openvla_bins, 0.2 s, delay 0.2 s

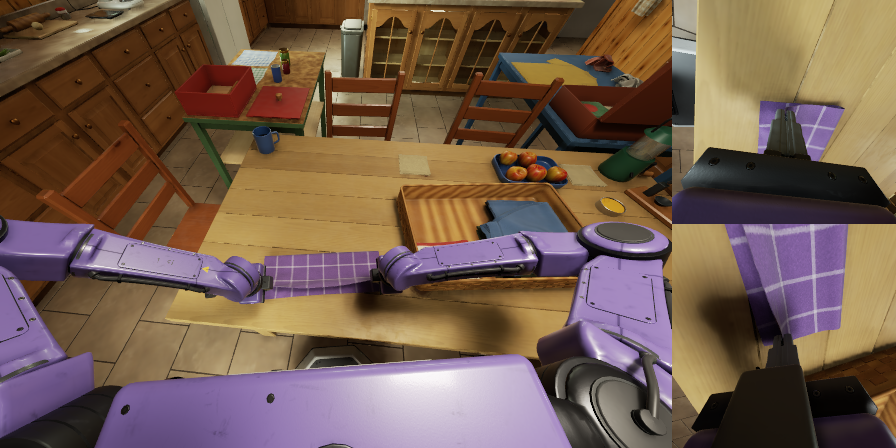R 135 164 671, -2 34 94, -6 -94 34, 2. L -211 184 659, -2 34 94, -6 -94 34, 2. Base. Camera 684, 0 -57 -82

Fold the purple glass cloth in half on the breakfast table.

128 132 130 128 128 128 3 128 132 129 128 128 128 4 128 128 128
